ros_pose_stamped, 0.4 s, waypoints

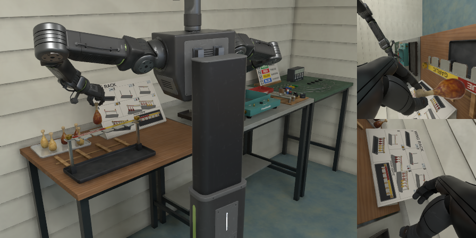R 520 -328 1061, 57 -3 -82, 56 74 37, 50, tips 12 8 105, 20 71 105, 5 70 105, -8 34 55, -18 33 50. L 347 289 1145, 64 -16 -75, 26 96 1, 7, tips 12 -25 104, 13 -50 105, 5 -38 53, -9 -36 47, -18 -35 43. Base. Camera -999 740 1534, 80 -51 -32, -54 -84 -2
right_pose: {position: {x: 0.5199, y: -0.3282, z: 1.0612}, orientation: {x: 0.347, y: 0.889, z: 0.096, w: 0.284}}
right_gripper: {position: 0.0501}
right_thumb: {thumb_x: 0.0125, thumb_y: 0.0079, thumb_z: 0.1047}
right_index: {index_x: 0.0196, index_y: 0.0707, index_z: 0.1053}
right_middle: {middle_x: 0.0053, middle_y: 0.0703, middle_z: 0.1054}
right_ring: {ring_x: -0.0082, ring_y: 0.0338, ring_z: 0.0554}
right_little: {little_x: -0.0182, little_y: 0.0329, little_z: 0.0497}
left_pose: {position: {x: 0.3474, y: 0.2888, z: 1.1453}, orientation: {x: 0.126, y: 0.928, z: -0.041, w: 0.349}}
left_gripper: {position: 0.0066}
left_thumb: {thumb_x: 0.0124, thumb_y: -0.0251, thumb_z: 0.1042}
left_index: {index_x: 0.0131, index_y: -0.0504, index_z: 0.1053}
left_middle: {middle_x: 0.0053, middle_y: -0.0380, middle_z: 0.0529}
left_ring: {ring_x: -0.0086, ring_y: -0.0362, ring_z: 0.0472}
left_little: {little_x: -0.0185, little_y: -0.0349, little_z: 0.0428}
base: {forward: 0.0000, left: 0.0000, turn_left: 0.000}

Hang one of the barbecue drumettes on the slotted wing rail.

right_pose: {position: {x: 0.5211, y: -0.3283, z: 1.0607}, orientation: {x: 0.347, y: 0.889, z: 0.096, w: 0.284}}
right_gripper: {position: 0.0508}
right_thumb: {thumb_x: 0.0124, thumb_y: 0.0076, thumb_z: 0.1046}
right_index: {index_x: 0.0196, index_y: 0.0709, index_z: 0.1053}
right_middle: {middle_x: 0.0053, middle_y: 0.0704, middle_z: 0.1054}
right_ring: {ring_x: -0.0082, ring_y: 0.0340, ring_z: 0.0546}
right_little: {little_x: -0.0181, little_y: 0.0330, little_z: 0.0498}
left_pose: {position: {x: 0.2867, y: 0.2685, z: 1.0853}, orientation: {x: 0.213, y: 0.911, z: -0.078, w: 0.344}}
left_gripper: {position: 0.0000}
left_thumb: {thumb_x: 0.0141, thumb_y: -0.0388, thumb_z: 0.0997}
left_index: {index_x: 0.0154, index_y: -0.0369, index_z: 0.1002}
left_middle: {middle_x: 0.0053, middle_y: -0.0376, middle_z: 0.0535}
left_ring: {ring_x: -0.0089, ring_y: -0.0353, ring_z: 0.0481}
left_little: {little_x: -0.0179, little_y: -0.0348, little_z: 0.0437}
base: {forward: -0.0005, left: 0.0000, turn_left: 0.000}
